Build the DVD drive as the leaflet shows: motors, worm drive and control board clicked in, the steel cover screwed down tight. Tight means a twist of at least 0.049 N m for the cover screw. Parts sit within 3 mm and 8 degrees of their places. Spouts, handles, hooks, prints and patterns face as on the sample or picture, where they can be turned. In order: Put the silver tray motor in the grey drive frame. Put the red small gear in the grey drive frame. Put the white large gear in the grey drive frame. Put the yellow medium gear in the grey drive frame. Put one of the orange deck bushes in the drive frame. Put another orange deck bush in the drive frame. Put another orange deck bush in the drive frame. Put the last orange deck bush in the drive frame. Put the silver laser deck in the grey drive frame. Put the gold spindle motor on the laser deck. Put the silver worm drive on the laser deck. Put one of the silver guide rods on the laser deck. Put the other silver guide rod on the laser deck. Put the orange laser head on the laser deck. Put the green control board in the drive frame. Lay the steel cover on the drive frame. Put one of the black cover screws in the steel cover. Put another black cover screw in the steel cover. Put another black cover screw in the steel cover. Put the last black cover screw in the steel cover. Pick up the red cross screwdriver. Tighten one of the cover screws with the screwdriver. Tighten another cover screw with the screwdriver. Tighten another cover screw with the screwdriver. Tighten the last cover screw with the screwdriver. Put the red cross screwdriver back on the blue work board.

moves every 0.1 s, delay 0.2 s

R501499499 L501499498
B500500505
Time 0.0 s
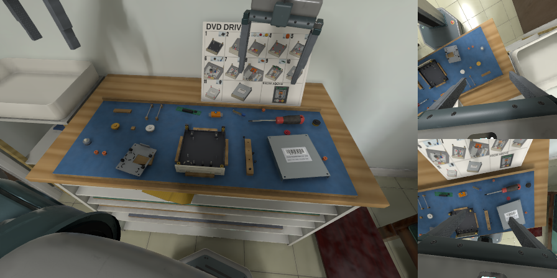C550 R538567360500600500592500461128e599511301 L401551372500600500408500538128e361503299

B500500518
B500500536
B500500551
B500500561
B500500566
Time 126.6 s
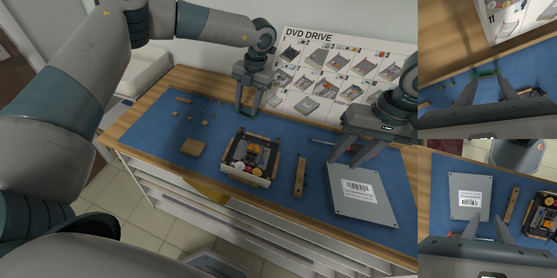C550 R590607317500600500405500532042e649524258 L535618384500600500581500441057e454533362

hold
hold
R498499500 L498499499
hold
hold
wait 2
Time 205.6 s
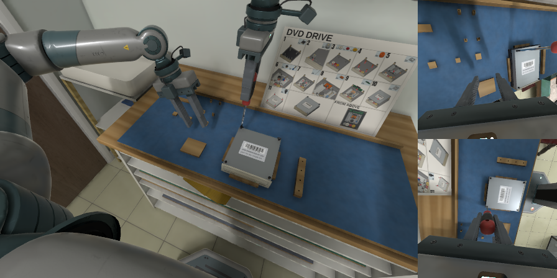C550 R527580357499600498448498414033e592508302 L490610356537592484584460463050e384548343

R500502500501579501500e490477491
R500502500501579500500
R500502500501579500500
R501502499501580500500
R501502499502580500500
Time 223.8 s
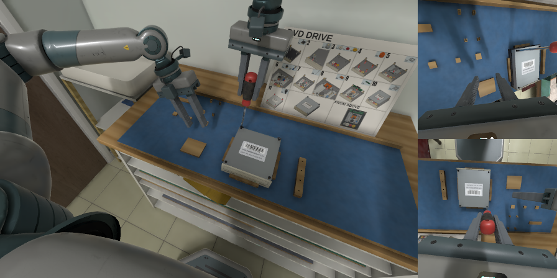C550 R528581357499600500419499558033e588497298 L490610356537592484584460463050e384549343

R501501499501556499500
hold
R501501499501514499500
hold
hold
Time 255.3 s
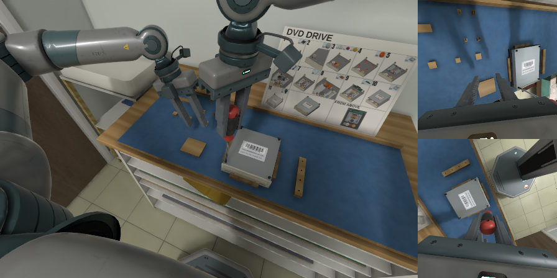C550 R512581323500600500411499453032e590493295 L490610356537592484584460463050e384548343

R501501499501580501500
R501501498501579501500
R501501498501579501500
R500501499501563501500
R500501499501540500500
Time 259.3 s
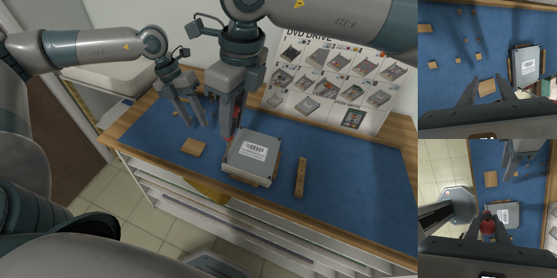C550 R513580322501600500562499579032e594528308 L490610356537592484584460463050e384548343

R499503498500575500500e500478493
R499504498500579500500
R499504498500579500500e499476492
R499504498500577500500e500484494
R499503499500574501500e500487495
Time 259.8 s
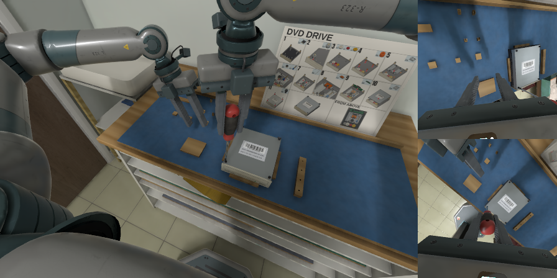C550 R512580322501600499600499506032e594518305 L490610356537592484584460463050e384548343

R499503499500574501500
R499503500500576501500
R499503500500578501500e499478491
R499503500500580501500
R499503500500580501500
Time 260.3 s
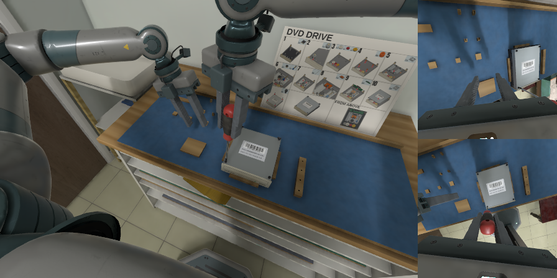C550 R512580322501600499558499419032e593510303 L490610356537592484584460463050e384548343

R500503500501580501500e495472487
R500503500501580501500
R500503500501580501500e491469484
R500503500501581501500
R501503500501581501500
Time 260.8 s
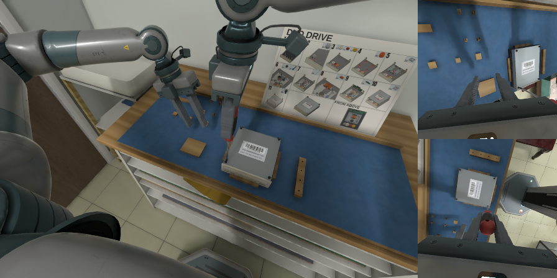C550 R512580323500600499458499409032e592499298 L490610356537592484584460463050e384549343

R501503500501581502500e484468482
R501503500501580502500
R501503500501580502500
R502501499501580501500e473465478
R501500498501580500500
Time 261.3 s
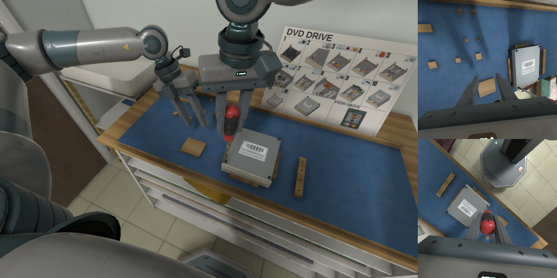C550 R512581323500600500400500494032e586486290 L490610356537592484584460463050e384548343

R501500498501579500500
R500500499501563500500
R501500499501540501500
R501500500
hold
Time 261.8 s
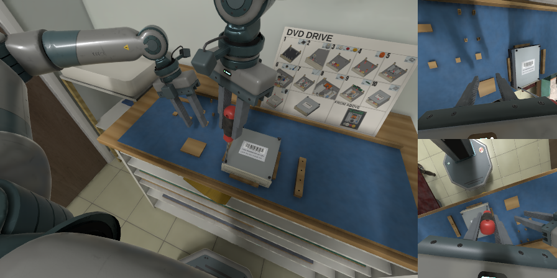C550 R513581323501600501441500581032e575473282 L490610356537592484584460463050e385549344

hold
hold
R500497500501497500500
R500495500501491500500
R500494500501471501500
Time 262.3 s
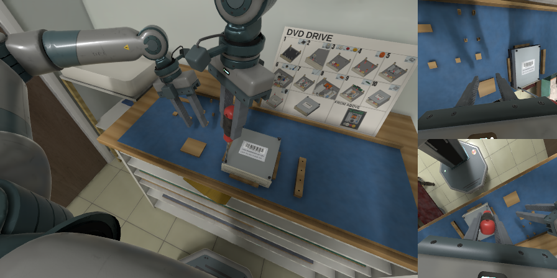C550 R513581323500600501449500586032e573471280 L490610356537592484584460463050e385549344

R500494500501450501500
R500496499500434501500
R499497499500426500500e528534524
R498498500500424500500
R498499499500423500500
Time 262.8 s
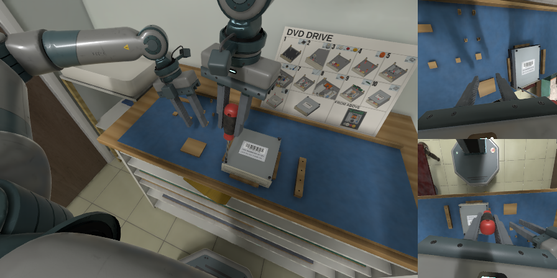C550 R513580323500600501413499549032e579476283 L490610356537592484584460463050e385548343

R499499498500422500500
R500499498500422500500e519537522
R500499498500422501500
R499499498500422501500
R499499497500422500500e510535518
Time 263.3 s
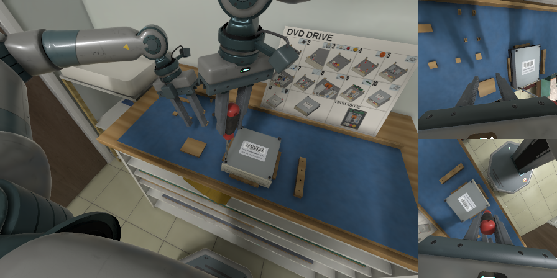C550 R512579323499600500414499448032e589490292 L490610356537592484584460463050e384548343

R500500497500422500500
R501499497500423500500
R501500497500423500500e505531514
R501499497500422500500
R501499497500422500500
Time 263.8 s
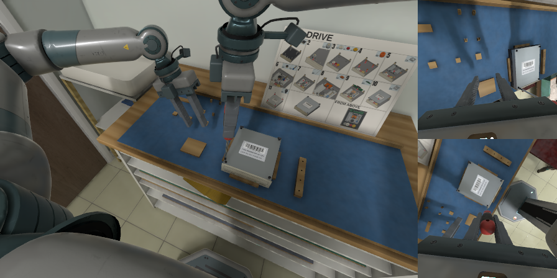C550 R512579323499600499503499400032e593503299 L490610356537592484584460463050e384548343

R501499497500422500500e501528512
R502499498500422500500
R502500498500422500500
R503500498500422500500
R503499499500422500500e499524508
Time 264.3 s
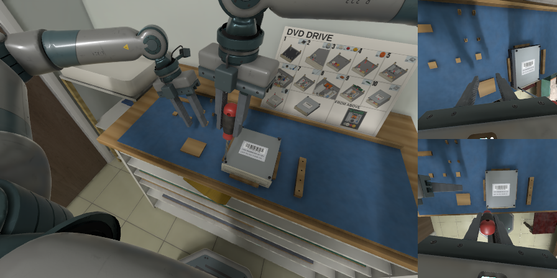C550 R512579322500600499589499454032e594514304 L490610356537592484584460463050e384548343

R502499499500422500500
R502501499501422500500
R501503499501426500500
R502505499501446500500
R501505499500472500500
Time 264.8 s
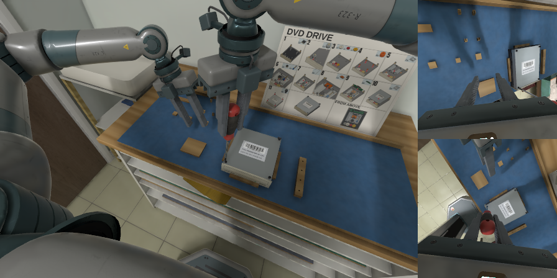C550 R513580322501600500584499554032e594524307 L490610356537592484584460463050e384548343

R500504499500510500500
R499503499500542500500e501489497
R499502498501565500500
R499502498501575500500
R499501498501578501500
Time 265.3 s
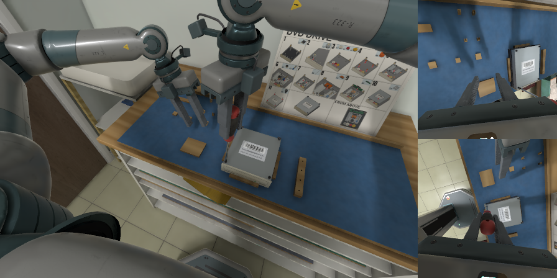C550 R513581322502600499578499563032e594528308 L490610356537592484584460463050e384548343

R498501499501579501500
R498501499500580501500e501477492
R498501500500580501500
R498501500501580501500
R498501500501580501500
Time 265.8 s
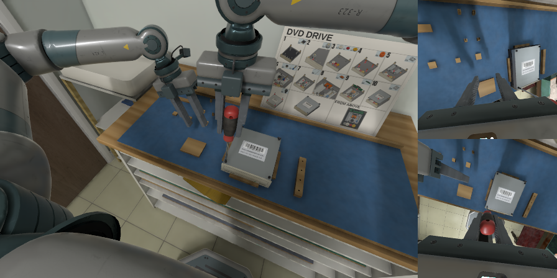C550 R512581322501600498593498464032e594519306 L490610356537592484584460463050e384548343

R499501501501580501500e499475490
R499501501501580501500
R500501501501580501500
R500501501501580500500e496470486
R500501501501580500500
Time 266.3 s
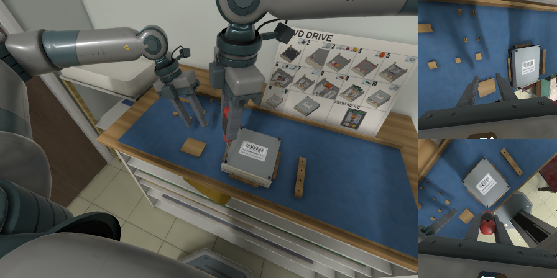C550 R512581322500600498524498403032e594509302 L490610356537592484584460463050e384548343

R500501501501580500500
R501501500501580500500
R501501500501580501500e487467483
R502501500501580501500
R501501500501580501500
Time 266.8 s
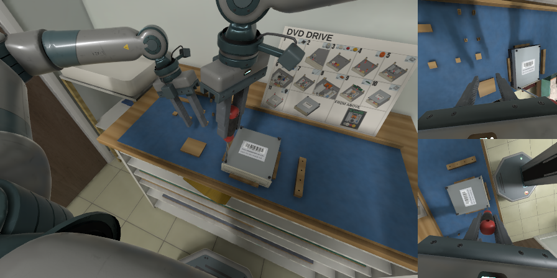C550 R512581323499600500420499441032e591497296 L490610356537592484584460463050e384548343

R501501499501580501500e478465480
R501501499501580500500
R501501499501580501500
R501501499501576501500
R501501499501556501500
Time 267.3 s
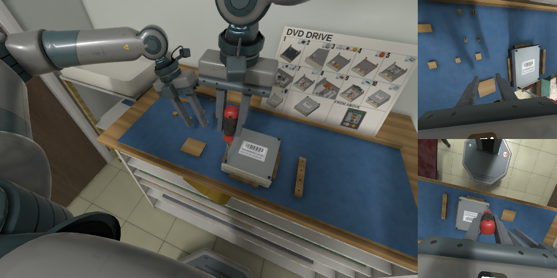C550 R512581323500600501409500542032e584483288 L490610356537592484584460463050e384548344

hold
hold
hold
hold
hold
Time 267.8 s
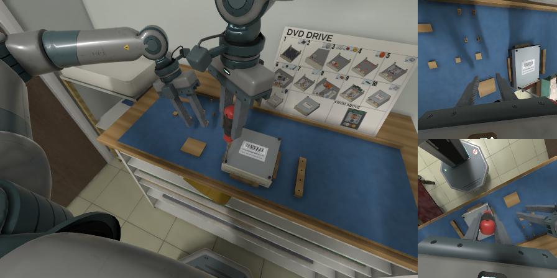C550 R513581323501600500448500585032e577474283 L490610356537592484584460463050e385549344

R500498500501498500500
R500495500501492500500
R499494500501472501500
R499493500501451501500
R499495499501434501500e526528519
R500497499501426500500e525533522
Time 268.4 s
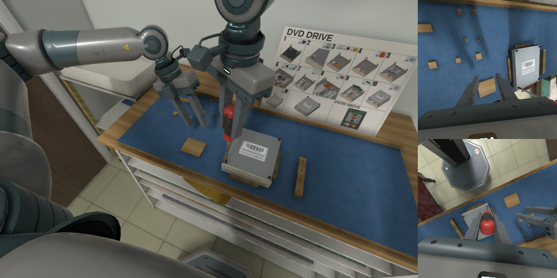C550 R513581323501600500441500581032e578475283 L490610356537592484584460463050e385548343

R499499499500424500500
R499499499500423500500
R499499498500423500500
R499499498500422501500e516537520
R499499498500422501500
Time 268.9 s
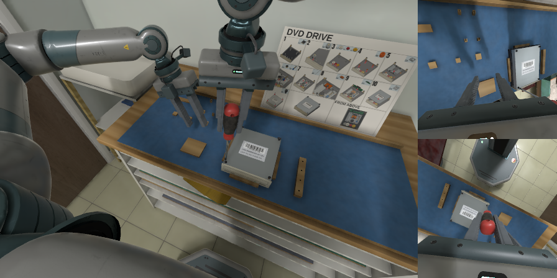C550 R512580323499600501400499498032e587487291 L490610356537592484584460463050e384548343

R500499497500422500500
R500499497500422500500
R500500497500422500500e506533516
R500500497500423500500
R501500497500423500500
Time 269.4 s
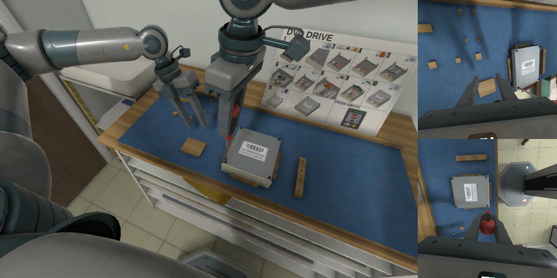C550 R512579323499600500452499412032e593501298 L490610356537592484584460463050e384548343

R501499497500422500500
R501499497500422500500e501529512
R502499498500422500500
R502499498500422500500
R502499498500422500500e499525509
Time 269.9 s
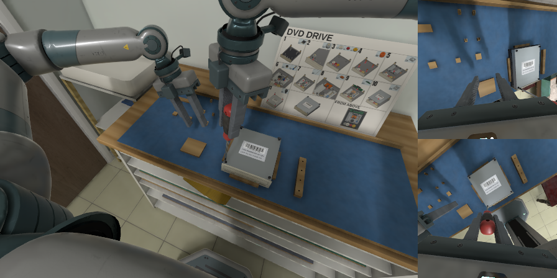C550 R512580322500600499553499415032e594513303 L490610356537592484584460463050e384548343

R502499498500422500500
R502499498500422500500
R502500499500422500500
R502501499501422500500e498523507
R502503500501426500500
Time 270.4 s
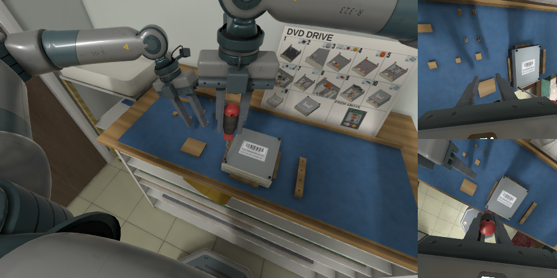C550 R512579322501600499600499505032e594522306 L490610356537592484584460463050e384548343

R502505499501446500500e500513503
R501505499500468500500e500504501
R501504499e501498499
hold
hold
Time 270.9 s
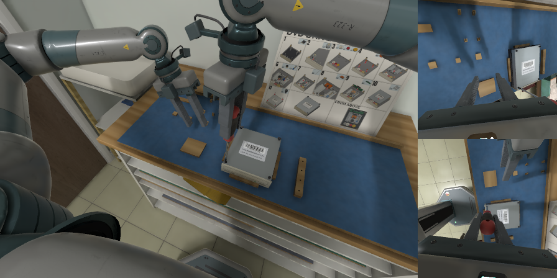C550 R513581322501600500561499579032e594529308 L490610356537592484584460463050e384548343

hold
R501504499500501500500
hold
hold
R500504498500524500500
R500504498500548500500
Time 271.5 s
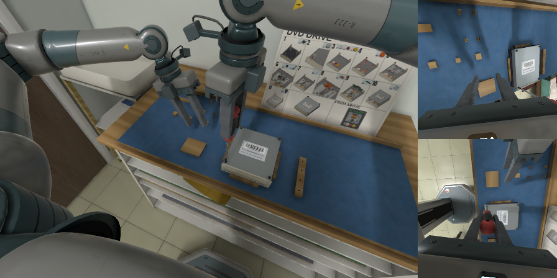C550 R513580323501600500558499582032e594528308 L490610356537592484584460463050e384548343

R499504498500568500500
R499504498500576500500e500482495
R498501498500579500500e501477493
R498501498501580500500
R498501499501580501500
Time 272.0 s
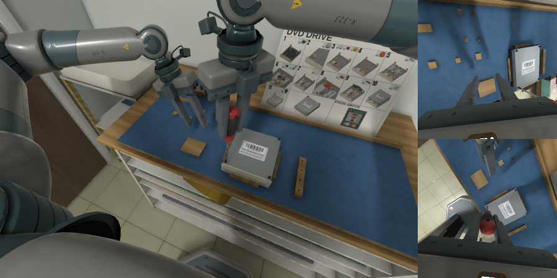C550 R513581322502600499593499537032e594524307 L490610356537592484584460463050e384548343

R498501499501580501500
R499501500501580501500e501477491
R499501500501580501500
R499501501501580501500e499474489
R499501501501580501500
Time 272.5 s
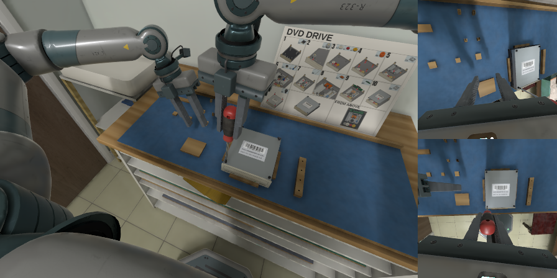C550 R512581322501600499577498437032e594514304 L490610356537592484584460463050e384548343

R499501501501580501500e497472487
R500501501501580501500
R500501501501580501500
R501501501501580501500e491468485
R501501501501580500500
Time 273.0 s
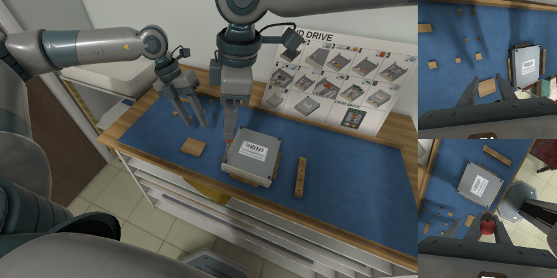C550 R512581323500600499482499402032e592503299 L490610356537592484584460463050e384548343

R500499499500500500500
hold
hold
hold
hold
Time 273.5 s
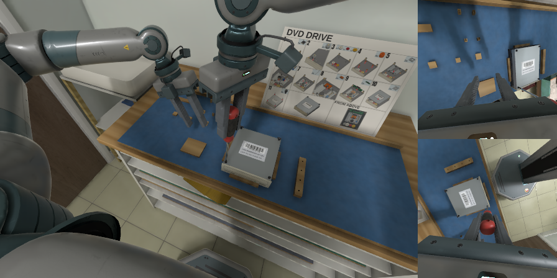C550 R512581323500600500427500432032e590495296 L490610356537592484584460463050e385549344

hold
R501500498501508500500
R502501497501517500500
R503501497501525500500
R503501498501526500500
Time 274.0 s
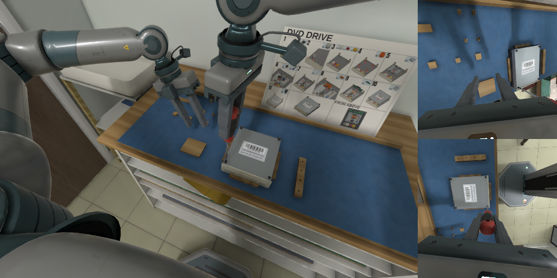C550 R512581323499600499441499419032e591498297 L490610356537592484584460463050e384548343

R502501498500520500500
hold
hold
hold
hold
